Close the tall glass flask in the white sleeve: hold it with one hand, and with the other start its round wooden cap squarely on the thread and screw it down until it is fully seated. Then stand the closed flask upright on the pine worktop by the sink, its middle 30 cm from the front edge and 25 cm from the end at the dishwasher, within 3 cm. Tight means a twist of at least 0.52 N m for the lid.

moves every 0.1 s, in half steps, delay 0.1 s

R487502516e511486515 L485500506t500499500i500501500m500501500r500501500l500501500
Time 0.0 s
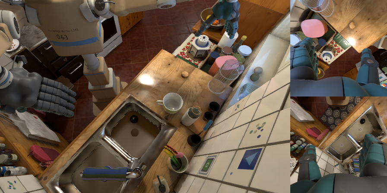C564 R400622302500600500599500511156t500404681i543593684m514593684r486593684l457593684e359585371 L598644423500600501401500490156t500597680i543407683m514407683r486407683l457407683e522604447

Re510484513 L486498502499500498500t500494500i500506500m500506500r500506500l500506500
Re506502504 L485496495497500497500t500488500i500512500m500512500r500512500l500512500
Re502516495 L487490473493502492500t500488500i500512500m500512500r500512500l500512500
Re502518495 L489482437487504488500t500489500i500511500m500511500r500511500l500511500
Re502518495 L487478410481506484500t500490499i500511500m500511500r500511500l500511500
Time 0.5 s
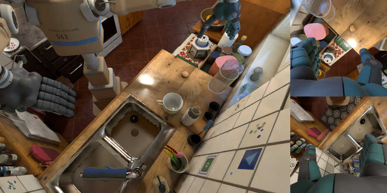C564 R400622303500600500599500511156t500404681i543593684m514593684r486593684l457593684e360580373 L599642418503600497400503491141t500586681i543419684m514419684r486419684l457419684e523604448

Re502518495 L481476391475508482500t500490499i500511500m500511500r500511500l500511500
Re503516497 L477476391473508483500t500490500i500511500m500511500r500511500l500511500
R490502517e503516497 L472478388470508484500t500489500i500511500m500511500r500511500l500511500
Re503518497 L464484387469508487500t500489500i500504500m500504500r500504500l500504500
L489500509500500500500t500491500i500504500m500504500r500504500l500504500
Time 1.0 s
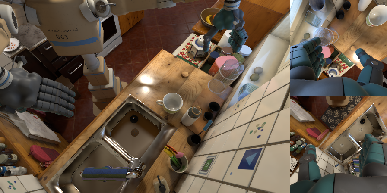C564 R400622303500600500599500511156t500404681i543593684m514593684r486593684l457593684e360580374 L595637386517595475401516496112t500572681i543434684m514434684r486434684l457434684e523607450

Re503510497 Lt500496500i500504500m500504500r500504500l500504500
L499500535t500496500
Lt500498500i500501500m500501500r500501500l500501500
L490500506t500497500
R487504512 Lt500497500i500501500m500501500r500501500l500501500
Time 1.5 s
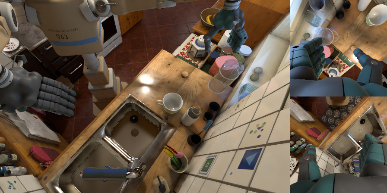C564 R400622303500600500599500511156t500404681i543593684m514593684r486593684l457593684e361579374 L596637389515596477401515496102t500566681i543438684m514438684r486438684l457438684e523607450

R489504511 L490498506t500493500i500502500m500502500r500502500l500502500
R493508509499502498500 Lt500499500i500501500m500501500r500501500l500501500
R499516507498502494500 Lt500495500i500502500m500502500r500502500l500502500
R503526501499504492500 Lt500502500i500500499m500500499r500500499l500500499
R507534495497506488500
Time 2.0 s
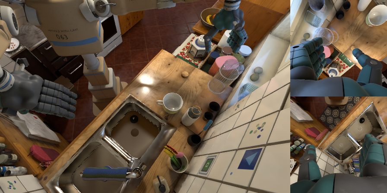C564 R401624301502600499599498510156t500404681i543593684m514593684r486593684l457593684e360581373 L596637389515596477401515496097t500562681i543439684m514439684r486439684l457439684e523607450

R512548487498508484500 Li500499500m500499500r500499500l500499500
R517554482499512481500e493550479
R513578484505516481500e479612455
R527564476498514475500
R534562471496516469500
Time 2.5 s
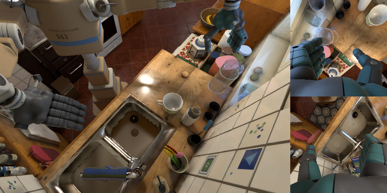C564 R408640293517598499598483499156t500404681i543593684m514593684r486593684l457593684e357594366 L596637389515596477401515496099t500563681i543438684m514438684r486438684l457438684e523607449

R534562477497520467500
R532576483501524465500
R533576480504526462500
R531574481507528460500
R527572482509530459500
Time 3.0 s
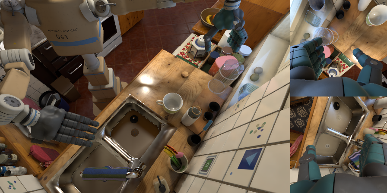C564 R419658283547588493586453478156t500404681i543593684m514593684r486593684l457593684e351621360 L596637389515596477401515496100t500564681i543438684m514438684r486438684l457438684e523607450

R524566486511530459500
R519562488514532455500
R511558491516534455500
R501552493517534456500
R496546495519534456500
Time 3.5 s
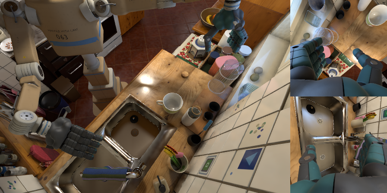C564 R426676278574566485551431449156t500404681i543593684m514593684r486593684l457593684e343648362 L596637389515596477401515496100t500564681i543438684m514438684r486438684l457438684e523607450

R488542498521534457500
R481536501522534459500
R474530504522532459500
R468528507521530461500
R464524506520528464500
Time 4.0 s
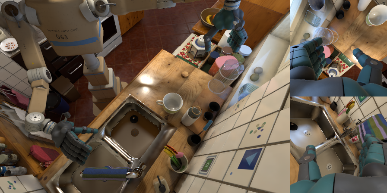C564 R422686277587538470503433426156t500404681i543593684m514593684r486593684l457593684e335673373 L596637389515596477401515496100t500564681i543438684m514438684r486438684l457438684e523607450

R462520507520526464500
R461518510517524467500
R461516510516522472500
R463512509515518474500
R465508510512516478500
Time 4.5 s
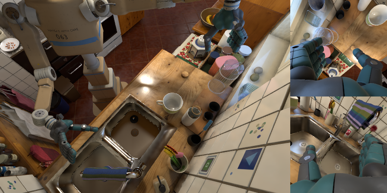C564 R412691278587518454467452419156t500404681i543593684m514593684r486593684l457593684e329690387 L596637389515596477401515496100t500564681i543438684m514438684r486438684l457438684e523607449

R469508508510514483500
R477504507507510486500
R483500507504506490500
R490500506502504495500
R494496502
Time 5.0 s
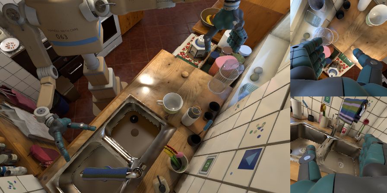C564 R405694279584511447453464419156t500404681i543593684m514593684r486593684l457593684e327696395 L596637389515596477401515496100t500564681i543438684m514438684r486438684l457438684e523607449

hold
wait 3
R495496504
R494494507
R494492507
hold
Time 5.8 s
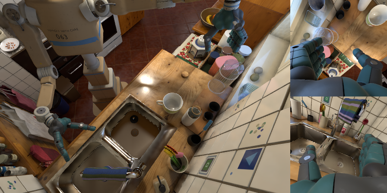C564 R405693279584511446453464420156t500404681i543593684m514593684r486593684l457593684e326696396 L596637389516596477401515496100t500564681i543438684m514438684r486438684l457438684e523607449

hold
hold
Rt500505500i500495500m500495500r500495500l500495500 L487498499497500499500
Rt500510500i500490500m500490500r500490500l500490500 L481494491495500498500
Rt500511500i500488500m500488500r500488500l500488500 L466490469490502497500
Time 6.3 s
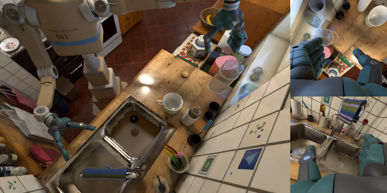C564 R405693280584511446453464420156t500406681i543590684m514590684r486590684l457590684e326696396 L595637388516596476401515496100t500564681i543438684m514438684r486438684l457438684e523607450

Rt500510499i500489500m500489500r500489500l500489500 L449488443485504495500
Rt500510499i500489500m500489500r500489500l500489500 L438496422479504496500
Rt500510499i500489499m500489499r500489499l500489499 L434506408473506498500
Rt500510499i500489499m500489499r500489499l500489499 L437522405470506500500
Rt500511500i500489500m500489500r500489500l500489500 L442536407468504500500
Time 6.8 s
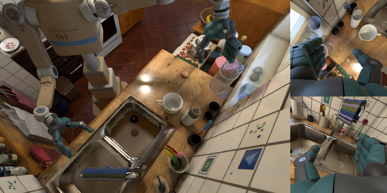C564 R405693280584511446453464420125t500421681i543572684m514572684r486572684l457572684e326696396 L582638367517590460402517496100t500564681i543438684m514438684r486438684l457438684e523605457

Rt500511500i500495500m500495500r500495500l500495500 L449550413465504504500
Rt500510500i500494500m500494500r500494500l500494500 L453562422463504504500
Rt500504500i500496500m500496500r500496500l500496500 L457572433461502505500
Rt500504500 L459580441458500509500
L461586451456500509500
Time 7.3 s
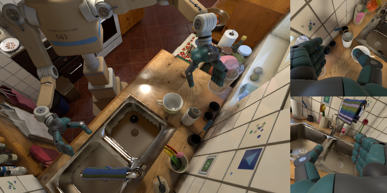C564 R405693280584511446453464420104t500433681i543563683m514563683r486563683l457563683e326697396 L570655343513574434401512493100t500564681i543438684m514438684r486438684l457438684e523606462

Rt500507500i500497500m500497500r500497500l500497500 L461588464458498509500
Rt500501500i500499500m500499500r500499500l500499500 L465576478464498506500
Rt500505500i500497500m500497500r500497500l500497500 L470556491470498506500
Rt500499500i500501500m500501500r500501500l500501500 L480526499482498503500
hold
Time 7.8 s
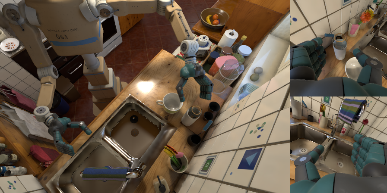C564 R405693280584511446453464420098t500436681i543560683m514560683r486560683l457560683e326697396 L561676334510551414401501489100t500564681i543438684m514438684r486438684l457438684e525625467

Rt500499500i500501500m500501500r500501500l500501500
hold
hold
hold
L497494508
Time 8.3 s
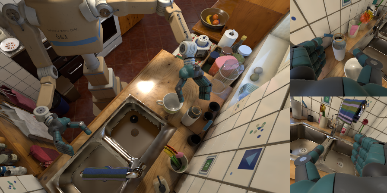C564 R405693280584511446453464420099t500436681i543561684m514561684r486561684l457561684e326696396 L561676334510550414401501489100t500564681i543438684m514438684r486438684l457438684e524627468

L496490510
hold
L495492509
hold
hold
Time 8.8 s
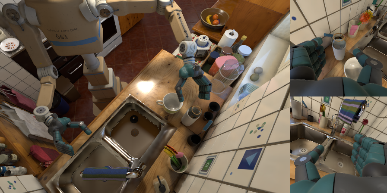C564 R405693280584511446453464420099t500436681i543561684m514561684r486561684l457561684e326696396 L561676334510550414401501489100t500564681i543438684m514438684r486438684l457438684e524625468

L498496501
L500502494
L501514480
L503526466t500498500i500503500m500503500r500503500l500503500
L503534455t500493500i500508500m500508500r500508500l500508500
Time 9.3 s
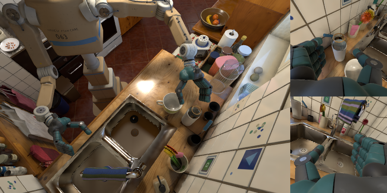C564 R405693280584511446453464420099t500436681i543561684m514561684r486561684l457561684e326696396 L561678330510550414401501489100t500564681i543438684m514438684r486438684l457438684e524633466

L502536452t500489500i500512500m500512500r500512500l500512500
L500530457t500489500i500512500m500512500r500512500l500512500
L498522468t500489500i500512500m500512500r500512500l500512500
L498510484500498500500t500489500i500512500m500512500r500512500l500512500
L498500496t500488500i500511500m500511500r500511500l500511500
